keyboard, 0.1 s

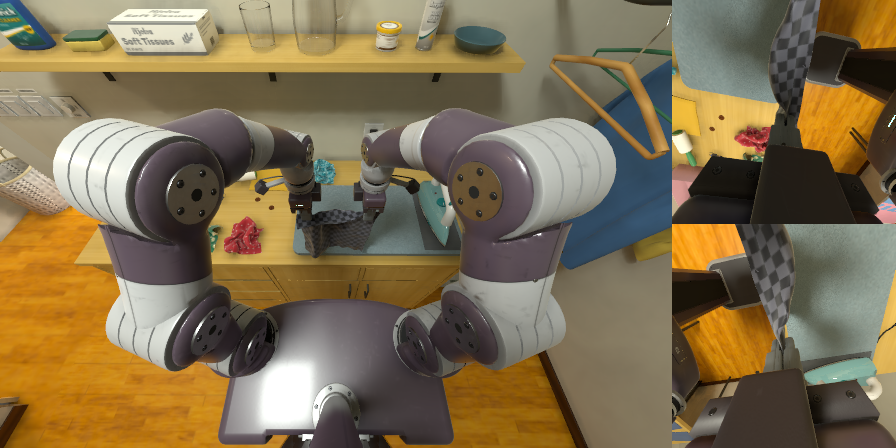R 90 513 360, 1 100 0, 0 0 100, 6. L -82 511 358, 0 100 1, 0 1 -100, 2. Base. Head 0 57. Camera 1676, 0 84 54, 100 0 0

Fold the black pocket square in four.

R> x1 L> z2
